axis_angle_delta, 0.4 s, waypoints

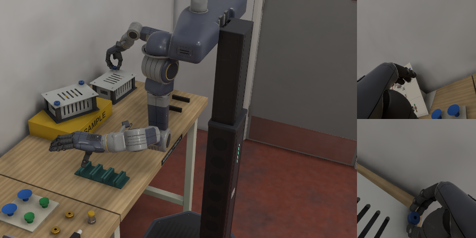R 568 -323 956, -1 -1 -100, 100 -9 -1, 21, tips 14 30 124, 24 66 125, 6 66 125, -10 43 56, -22 42 51. L 262 518 1077, 61 21 -77, -72 -26 -64, 96, tips 15 12 123, 21 -106 124, 4 -106 125, -13 -107 122, -28 -104 102. Base. Camera -512 1531 2009, 31 -79 -54, -92 -39 4

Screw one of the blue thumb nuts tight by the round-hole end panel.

right position: 0.0 -0.1 0.1; rotation: 0.01 -0.01 1.00 42.8; gripper: 2.0; thumb: 0.0 0.1 0.0; index: 0.0 -0.1 0.0; middle: 0.0 -0.1 0.0; ring: 0.0 0.0 0.0; little: 0.0 0.0 0.0
left position: 0.0 0.0 0.0; rotation: -0.96 0.02 -0.28 0.9
base: 0.0 0.0 0.0
